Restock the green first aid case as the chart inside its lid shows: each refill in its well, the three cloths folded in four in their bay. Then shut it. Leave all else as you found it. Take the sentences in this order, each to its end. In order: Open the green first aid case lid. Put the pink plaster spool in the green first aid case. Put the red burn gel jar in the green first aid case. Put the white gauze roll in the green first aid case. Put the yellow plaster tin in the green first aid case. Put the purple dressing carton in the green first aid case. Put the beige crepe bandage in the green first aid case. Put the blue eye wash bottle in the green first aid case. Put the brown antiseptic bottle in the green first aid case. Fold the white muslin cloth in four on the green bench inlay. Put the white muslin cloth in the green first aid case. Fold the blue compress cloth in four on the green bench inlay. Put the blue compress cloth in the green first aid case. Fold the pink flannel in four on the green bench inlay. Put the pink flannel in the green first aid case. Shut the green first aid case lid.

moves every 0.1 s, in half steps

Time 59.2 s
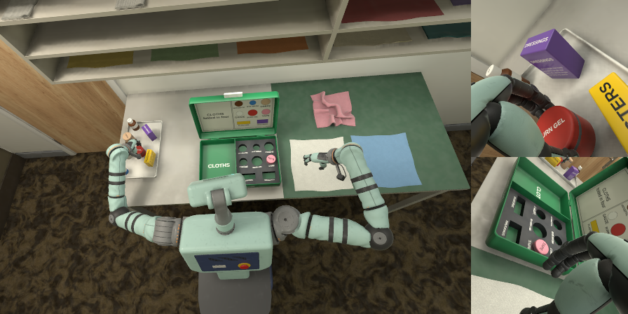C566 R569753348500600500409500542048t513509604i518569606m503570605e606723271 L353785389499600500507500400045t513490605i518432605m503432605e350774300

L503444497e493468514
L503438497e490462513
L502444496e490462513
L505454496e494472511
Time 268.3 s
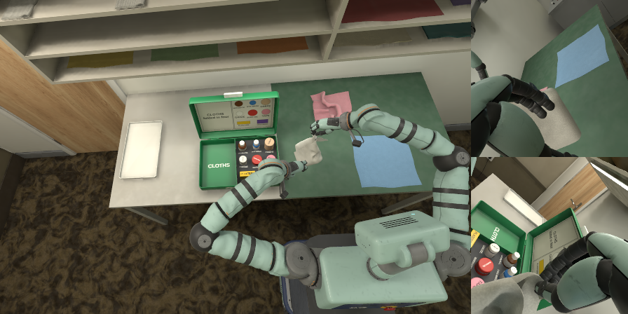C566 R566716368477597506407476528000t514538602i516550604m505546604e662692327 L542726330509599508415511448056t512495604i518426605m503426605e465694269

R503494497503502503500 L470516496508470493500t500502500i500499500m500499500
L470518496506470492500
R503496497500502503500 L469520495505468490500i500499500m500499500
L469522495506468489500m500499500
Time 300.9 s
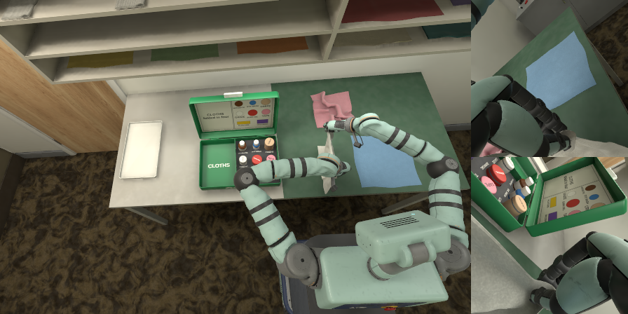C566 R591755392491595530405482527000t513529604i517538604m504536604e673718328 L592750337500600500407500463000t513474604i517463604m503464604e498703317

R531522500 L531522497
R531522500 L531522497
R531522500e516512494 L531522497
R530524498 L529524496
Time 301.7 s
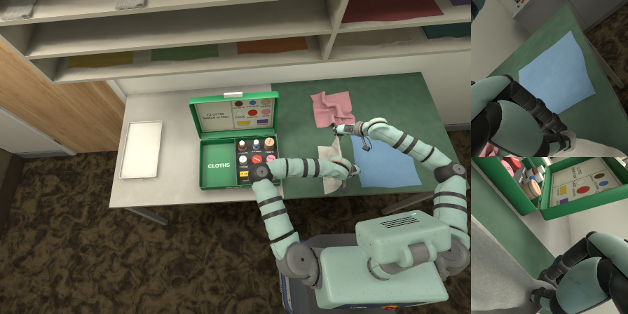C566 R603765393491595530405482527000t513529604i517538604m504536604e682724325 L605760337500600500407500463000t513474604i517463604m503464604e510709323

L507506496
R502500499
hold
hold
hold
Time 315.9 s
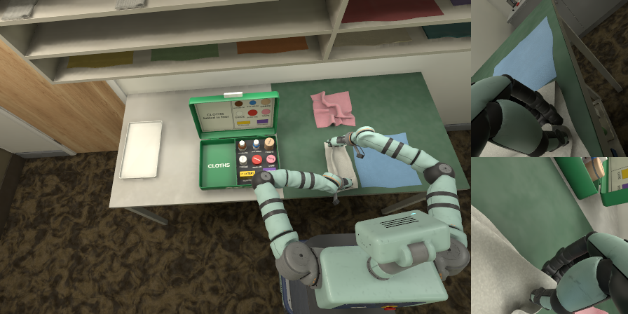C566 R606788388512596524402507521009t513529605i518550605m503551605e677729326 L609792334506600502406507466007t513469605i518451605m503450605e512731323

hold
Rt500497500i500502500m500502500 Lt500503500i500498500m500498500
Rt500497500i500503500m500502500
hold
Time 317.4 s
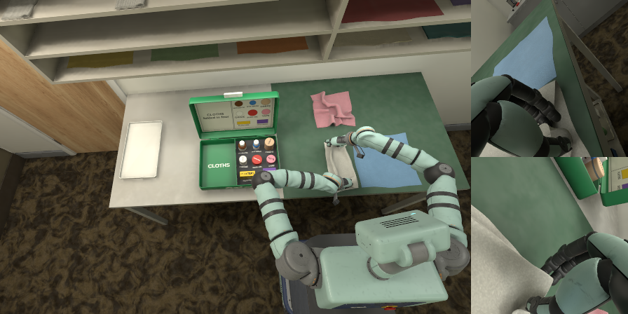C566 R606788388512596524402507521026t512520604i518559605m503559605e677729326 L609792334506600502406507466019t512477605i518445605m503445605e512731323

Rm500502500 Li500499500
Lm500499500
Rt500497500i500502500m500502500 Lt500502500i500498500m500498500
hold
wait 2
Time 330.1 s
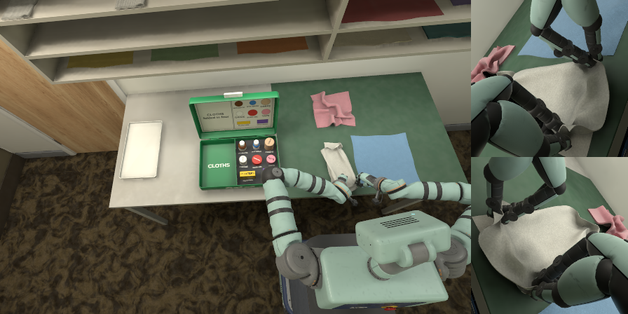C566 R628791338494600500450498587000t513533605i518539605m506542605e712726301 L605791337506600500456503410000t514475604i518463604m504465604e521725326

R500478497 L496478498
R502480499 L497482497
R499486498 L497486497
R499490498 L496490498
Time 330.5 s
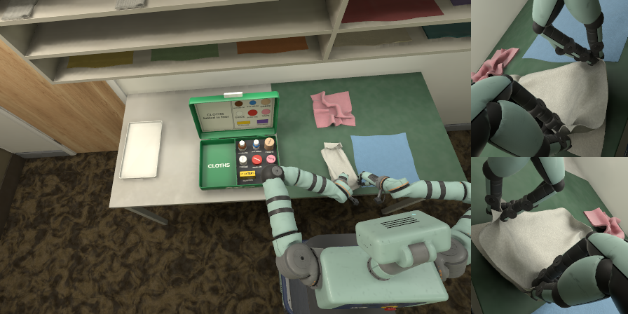C566 R629787338494600500450498587000t513533605i518539605m506542605e713723301 L605787337506600500456503410000t514475604i518463604m504465604e521722326

hold
L499498498
hold
hold
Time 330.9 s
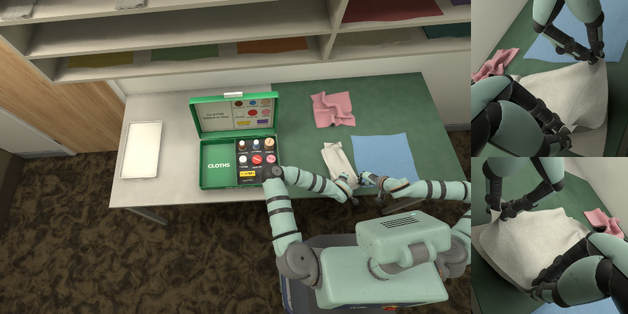C566 R629787338494600499450498587000t513533605i518539605m506542605e713723300 L605787337506600500456503410000t514475604i518463604m504465604e521721326

R499500493501500502500 L498500494502500499500
R499502490501498502500 L495502491
R501504486504498502500 L493504485504500499500
R501504483505498503500 L492504481506500498500
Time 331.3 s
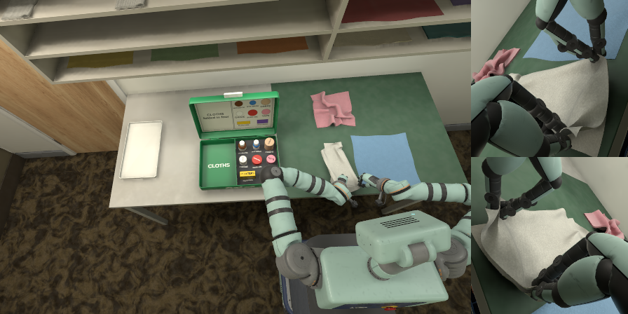C566 R629788336493600502449495586000t513533605i518539605m506542605e714724299 L604788335507600502456505410000t514475604i518463604m504465604e520723326

R503504482504496502500 L493504480506500498500
R503506482504496502500 L493506480506500498500
R501506480504498502500 L493506480507500496500
R501504480504498502500 L493506480507500496500
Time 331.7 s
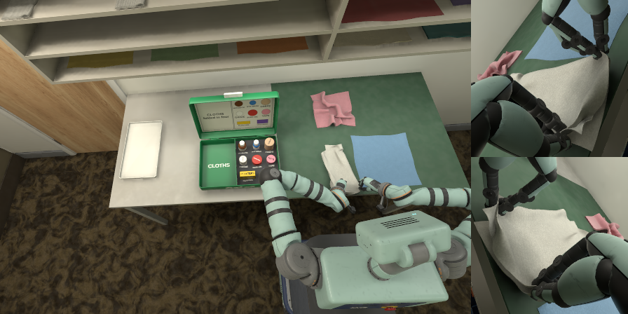C566 R630789332491599505447491585000t513533605i518540605m506542605e716726296 L603790331509599507457511411000t514475604i518463604m504465604e519727326

R500504482504496502500 L493506480507500496500
R501506483504496502500 L495504478507500496500
R503506482504498502500 L495504478507500496500
R501504480503498503500 L496504480509500495500
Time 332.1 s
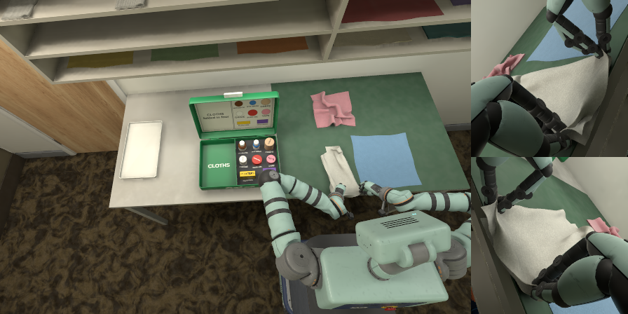C566 R630791329489599507446488583000t514533605i518540605m506542605e717728293 L602791327512598513457517411000t514474604i518462604m504465604e519731325

R500502484503496503500 L496504483507500496500e500512497
R499500490 L497502487506500498500t502471487
R500500494 L496498493
hold
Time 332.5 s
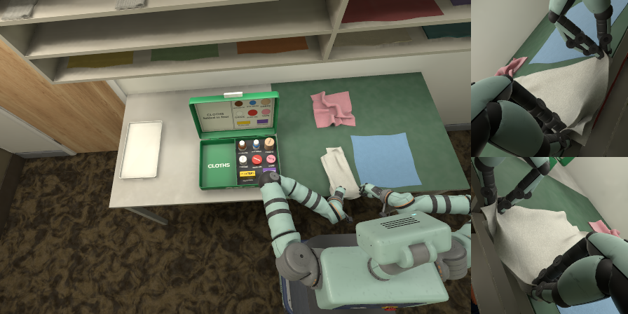C566 R630792327488599508445486582000t514533605i518540605m506542605e718728291 L602792325514598517457521412000t514474604i518462604m504465604e519734324

hold
hold
R500496497502500499500
L498498501498500501500
L498498507494500502500
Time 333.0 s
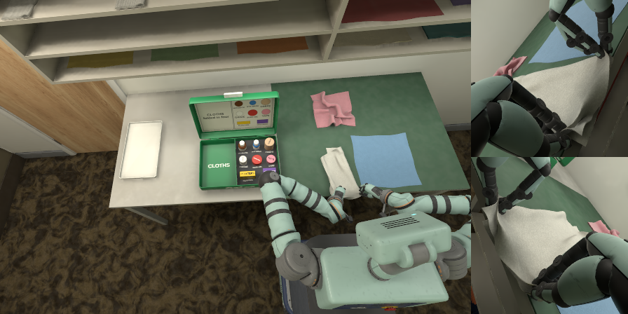C566 R630792327488599509444486582000t514533605i518540605m506542605e718728291 L602792326513598515457520412000t514474604i518462604m504465604e519734324

R500498500500500500500 L497498508t502473489i497516491m501505496
L497498505498500501500t501481494i499506496m500498499
R499496498 Lt499492499i500492501m500489501
L497496500498502501500t499498500i500488501m500487501
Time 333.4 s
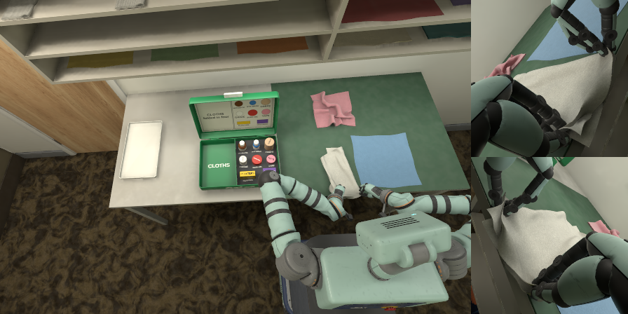C566 R630792327488599508445486582000t514533605i518539605m506542605e718728291 L602792327513598514457518411000t514470604i519457605m503458604e519732324

Li499489501m501488501
L499496498500500500500t499503501i499491500m500492501
Li499497500m500497501
Li500501500
Lt500502500i500499500m500499500
Lt500502500i500499500
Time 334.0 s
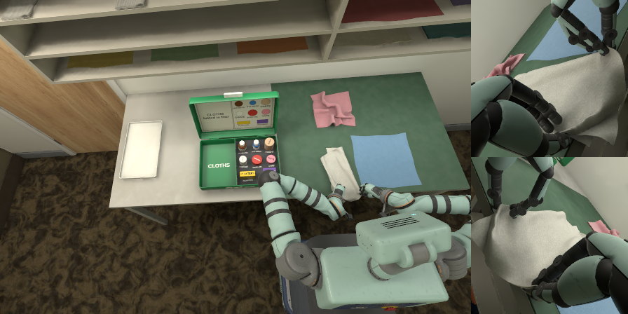C566 R630792327488599508444486582000t513533605i518539605m506542605e718728291 L602792327512598513457517411012t513473605i518448605m504448605e519732325

hold
hold
L499496498t500503500i500497500m500497500
hold
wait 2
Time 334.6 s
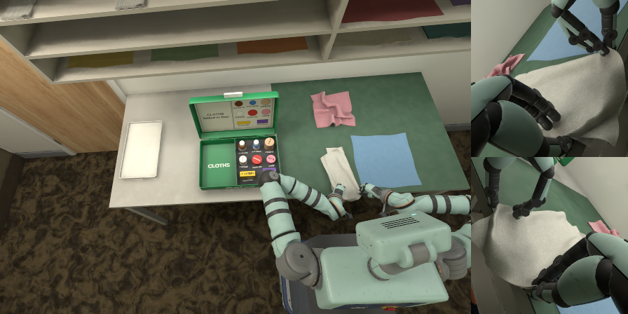C566 R630792327488599508444486582000t513533605i518539605m506542605e718728291 L602792327512598513457517411019t512477605i518444605m503445605e519732325

Lt500503500i500497500m500497500
L499496498
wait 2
Lt500503500i500497500m500497500
hold
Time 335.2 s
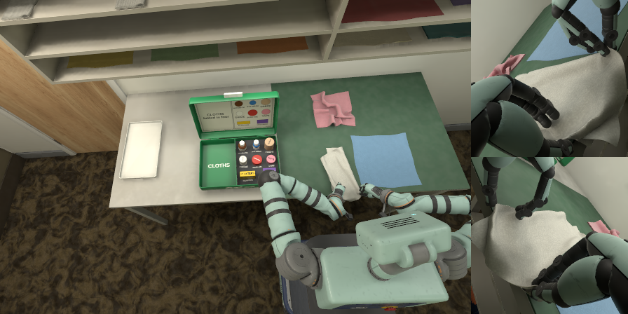C566 R630792327488599508444486582000t513533605i518539605m506542605e718728291 L602792327512598513457517411027t512480605i518441605m503441605e519732325

L499496498
hold
L499490498t500504500i500497500m500497500
L497482500498500501500
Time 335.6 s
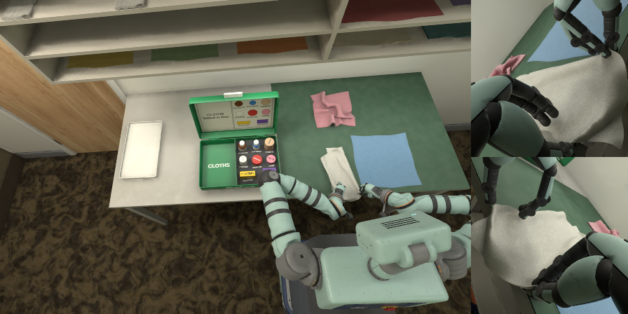C566 R630792327488599508444486582000t513533605i518539605m506542605e718728291 L602791327512598513457517411032t512483605i518438605m503438605e518731325

L494472502494502502500t500505500i500496500m500496500
L494462505494504502500i500497500m500496500
L495458510494504502500t501504500i500496500m500496500
L494462511493504504500t501504500i500496500m500496500e493452501
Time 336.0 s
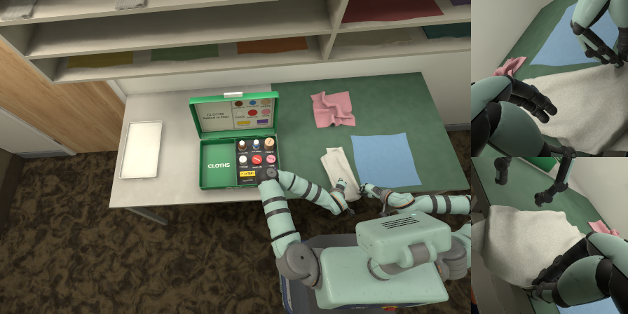C566 R630792327488599508444486582000t513533605i518539605m506542605e718728291 L601783329510599508454512412041t513487605i518434605m503433605e516724325

L494466511495504504500t500504500i500496500m500496500
L493468514495504504500t500505500i500496500m500496500
L492470515495506504500t500504500i500496500m500496500
L490472519497506503500t500505500i500495500m500496500
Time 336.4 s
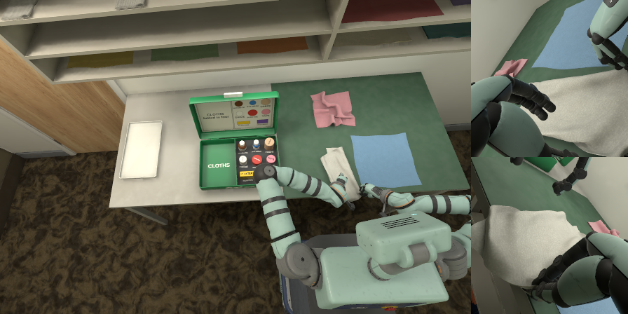C566 R630792327488599508444486582000t513533605i518539605m506542605e718728291 L599777333507600504450507414051t513492605i518429605m503429605e514715325

L491474523498506504500t500504500m500496500
L491474526498508504500t500505500i500495500m500495500
L489474528498508504500t500504500m500496500
L489476530497508505500t500505500i500495500m500495500
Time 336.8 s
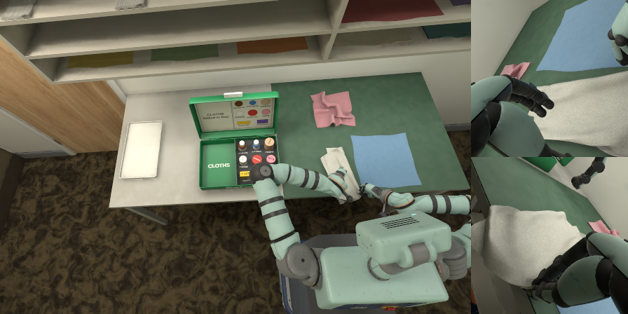C566 R630792327488599508444486582000t513533605i518539605m506542605e718728291 L597772339504600502445504416061t513497605i518423605m503424605e511710323

L489478533497508505500t500505500i500496500m500496500
L486478536498510504500t500505500i500495500m500495500
L488482532500508503500t500505500i500496500m500496500
L490486525500506503500m500497500
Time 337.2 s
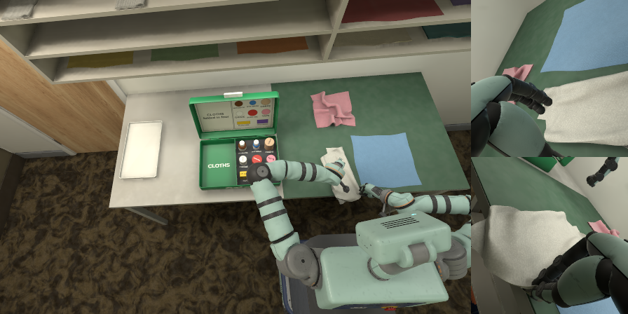C566 R630792327488599508444486582000t513533605i518539605m506542605e718728291 L595768347501600500440501420073t512504605i518418605m503418606e508706322

L493490516
L497494505500502500500
hold
hold
hold
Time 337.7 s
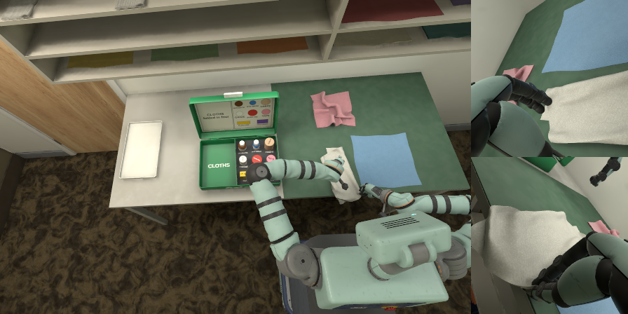C566 R630792327488599508444486582000t513533605i518539605m506542605e718728291 L594768348500600500438500421075t512505605i518417605m503417606e507705322

L496512514500506503500t500501500i500499500m500499500
L492528531500514503500t500502500i500497500m500497500
L488542544498520501500t500502500
L486550554497524503500t500502500i500498500m500497500
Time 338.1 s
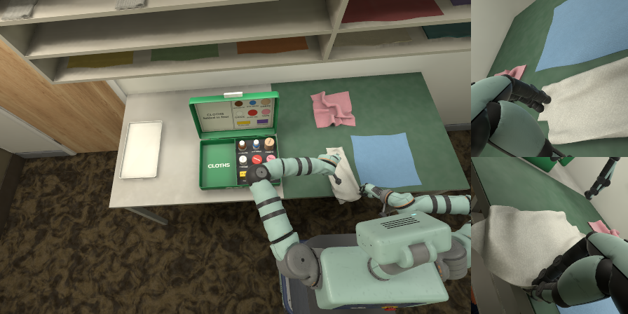C566 R630792327488599508444486582000t513533605i518539605m506542605e718728291 L593775356498600498429498429080t512507604i518414605m503415606e507710322

L487550553497522503500t500502500i500499500m500497500
L491548545498518501500t500503499i500498499m500497500e514532507
L493542532500514500500t500503499i500497499m500497500e515530505
L495536522500508500500
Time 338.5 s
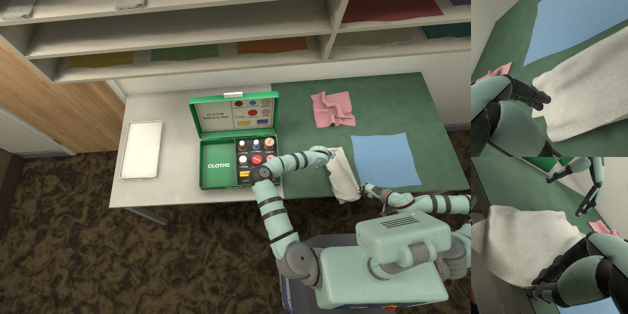C566 R630792327488599508444486582000t513533605i518539605m506542605e718728291 L591786366497600497421495439081t512510603i518413605m503411606e510717324

L496534511503504500500i500497499
L498532504
L501528502500500500500
L503522503
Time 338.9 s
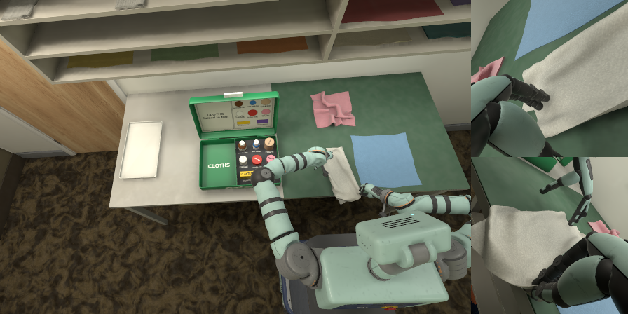C566 R630792327488599508444486582000t513533605i518539605m506542605e718728291 L591794367496600497420495440081t512510603i518411604m503411606e512723324

L504512502
L505502503
L511500506
L516500513m500498499
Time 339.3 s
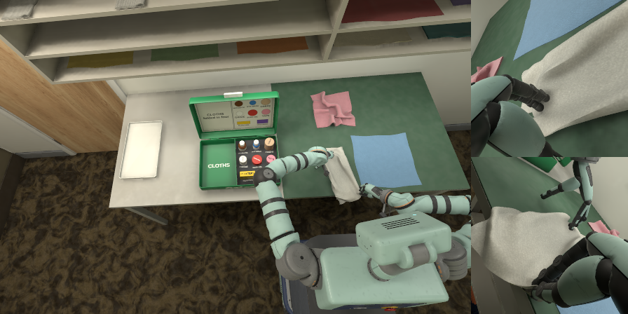C566 R630792327488599508444486582000t513533605i518539605m506542605e718728291 L593795369497600497420496440081t512510603i518411604m503414606e514724324

L520500514m500496499
L521500516m501495499
L523498517
L523498517
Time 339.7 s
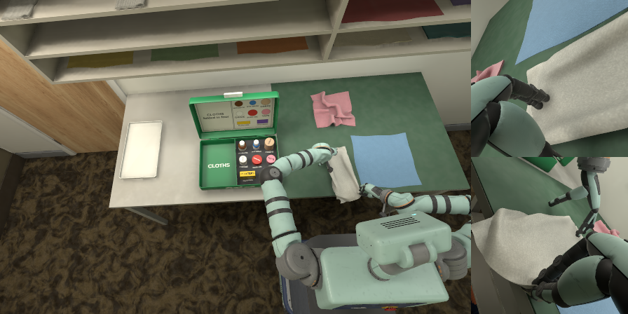C566 R630792327488599508444486582000t513533605i518539605m506542605e718728291 L598795373497600497420496440081t512510603i518411604m504410605e520726326

L519498516m500497500
L515498511
L511498506
L505496503
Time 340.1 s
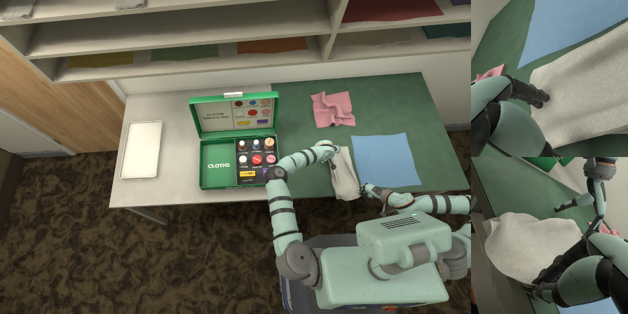C566 R630792327488599508444486582000t513533605i518539605m506542605e718728291 L602795376497600497420496440081t512510603i518411604m504409605e525727326

L500484500m499499501
L499470498i500501500
L499462496m499502500
L498458494t500497501i500502501m500505500
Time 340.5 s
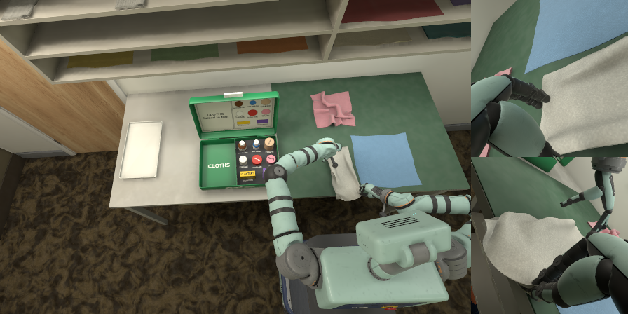C566 R630792327488599508444486582000t513533605i518539605m506542605e718728291 L602789376496600497420495440081t512510603i518412604m503409605e524724327

L495460485502498499500
L493464474503496497500t500495501i500504501e482468500
L490466458503492497500t500496501i500503501m501500500
L489466444502490496500t500490502i500506501m500502500
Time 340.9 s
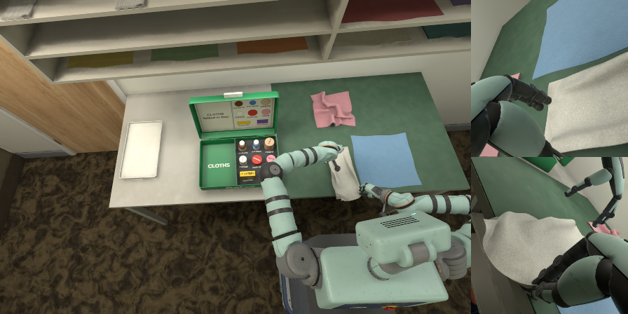C566 R630792327488599508444486582000t513533605i518539605m506542605e718728291 L601781369498600500423498436079t512505605i518415606m504413605e519716326

L484466429502488496500t500497500i500503500m500505500
L482468418503486495500t500497500i500503500
L480468406506484495500i500502499m500505500
L479468402503484495500t500498500i500503500m500505500
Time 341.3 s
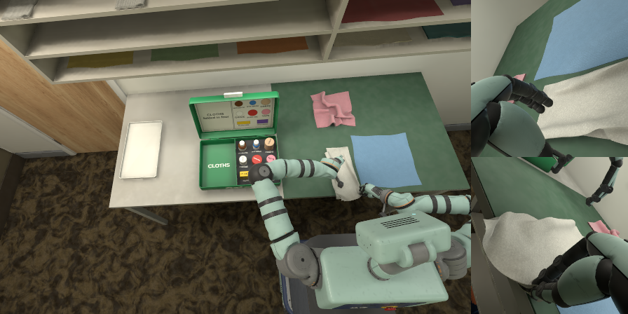C566 R630792327488599508444486582000t513533605i518539605m506542605e718728291 L597774351503600504431504428069t513501605i518420606m504418605e510711323

L482474415503486495500t500499500i500499500m500501500
L486482435503490497500t500489501i500506501m500503500
L493490464502494499500t501500500i500501500m500501500
Lt501490501i500508501m500505500
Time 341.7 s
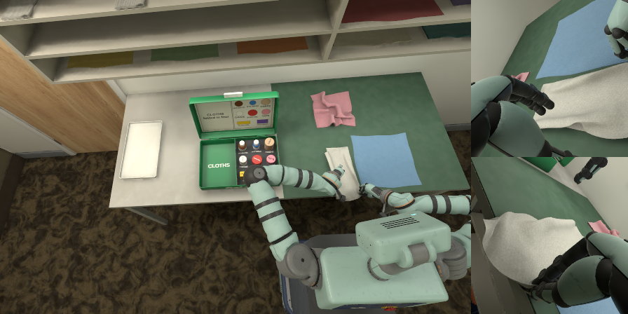C566 R630792327488599508444486582000t513533605i518539605m506542605e718728291 L595771340505600506436508423061t513496606i518424606m504421605e505709321

Lt500504499i500498499m500501500
Lt500497500i500501500m500502500
L499498496t499506499i500496499m500499500
L502498487503496497500
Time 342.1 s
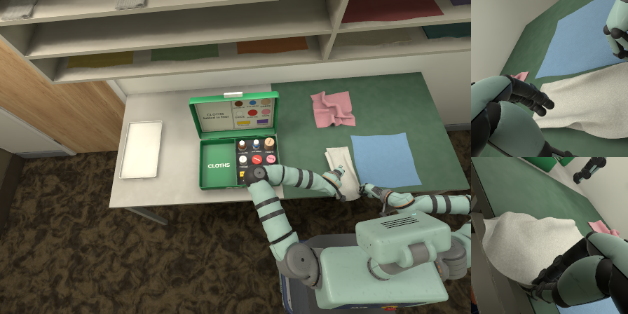C566 R630792327488599508444486582000t513533605i518539605m506542605e718728291 L595772339505600506436508423061t513496605i518423606m504423605e505709321

L507498478506492492500t500504499
L514500467511486488500
L517502459514482485500m500499500
L519504460515482484500t500501500
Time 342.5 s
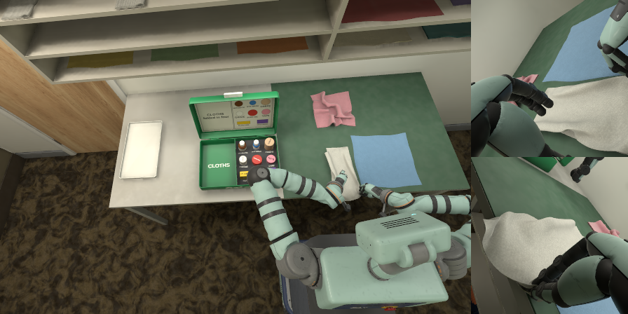C566 R630792327488599508444486582000t513533605i518539605m506542605e718728291 L598772332513598516447521418065t513499604i518422605m504422605e508715323

L520506465517482483500
L521506469518480484500
L521508472518480484500
L520514475520482483500
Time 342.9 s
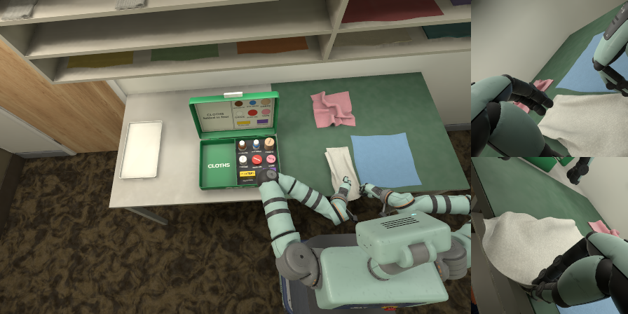C566 R630792327488599508444486582000t513533605i518539605m506542605e718728291 L604774327522592531463538415066t513500605i518422605m504421605e517729325

L523520478523480483500
L523530480523480483500
L523540483521480485500e536608462
L514542488515486490500e519588460
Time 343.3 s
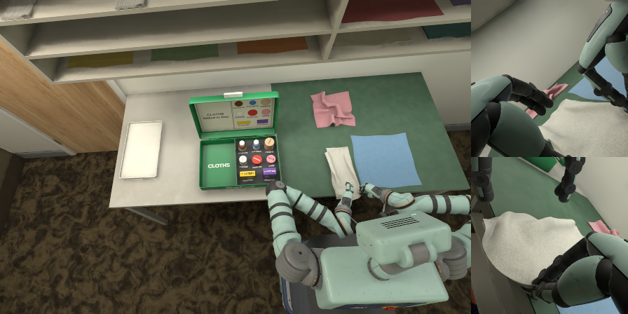C566 R630792327488599508444486582000t513533605i518539605m506542605e718728291 L609782324527583548481554418066t513500605i518422605m504421605e527751319

L505540493509494495500e502552472
L500542497
L499542498
L499538498e495512491
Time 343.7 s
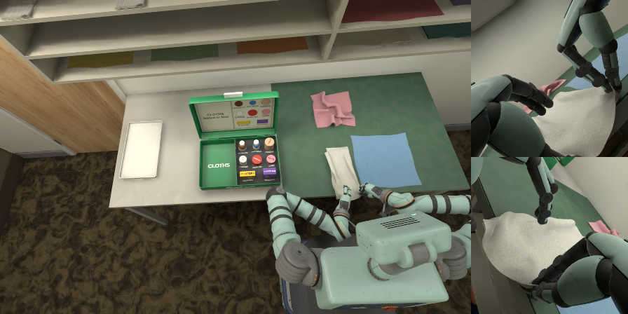C566 R630792327488599508444486582000t513533605i518539604m506542605e718728291 L610791323527582551483556419066t513500605i518422605m504421605e527760315

L498532501e492518488
L497522500
L497512503
L499506508
